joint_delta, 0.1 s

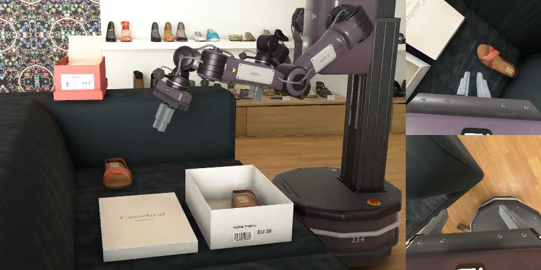R joints -4 17 -41 143 18 -113 58, 323 -57 190, 25 16 -96, -44 -86 -26, 110. L joints 52 17 14 53 -53 -81 68, 712 383 193, 39 1 -92, 54 -81 22, 14. Torso joints 403. Camera 789 1798 537, -14 -96 -25, -99 14 1

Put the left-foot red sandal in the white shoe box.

L524499416478535569452500
